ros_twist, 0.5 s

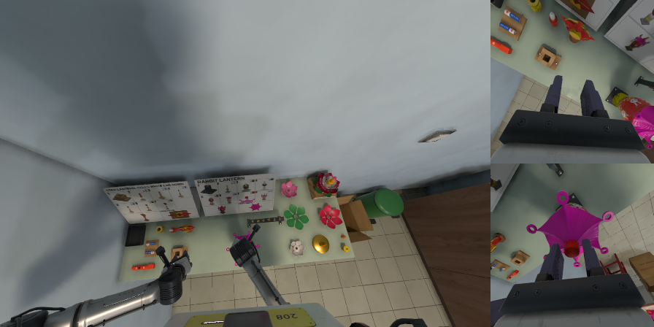R 168 8 224, -1 0 -100, -46 -89 0, 34. L 147 280 239, 38 16 -91, 39 -92 0, 34. Base. Camera 219 -4 1058, 40 -2 -91, -6 -100 0

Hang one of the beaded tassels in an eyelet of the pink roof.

right_twist: {linear: {x: 0.069, y: -0.027, z: 0.043}, angular: {x: 0.17, y: -0.14, z: 0.92}}
right_gripper: {position: 0.022}
left_twist: {linear: {x: 0.000, y: 0.000, z: 0.000}, angular: {x: 0.00, y: 0.00, z: 0.00}}
left_gripper: {position: 0.034}
cmd_vel: {linear: {x: 0.000, y: 0.000}, angular: {z: 0.000}}
